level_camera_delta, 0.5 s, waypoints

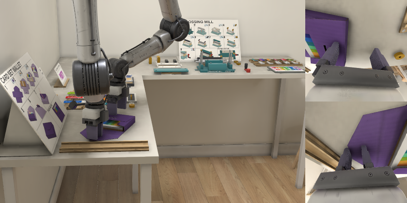R -204 568 1366, -3 100 -7, 32 7 94, 29. L -141 546 1588, -1 100 -3, 33 3 94, 85. Base. Camera 1384, 0 31 95, 100 -1 0

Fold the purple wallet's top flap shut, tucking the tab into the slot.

R496492494502500499471 L503504506501500499499 B500500500
